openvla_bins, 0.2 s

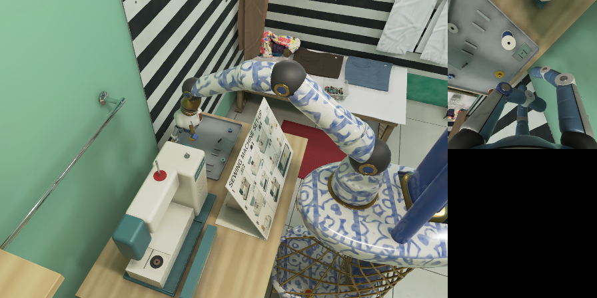R -155 -52 1267, -23 55 80, -96 -29 -8, 36, tips 0 29 102, 22 13 147, -21 12 147. Base. Camera 1102, -1 -64 -77

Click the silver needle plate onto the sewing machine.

114 146 162 123 135 120 65 128 128 128 128 128 128 128 128 128 128 128 128
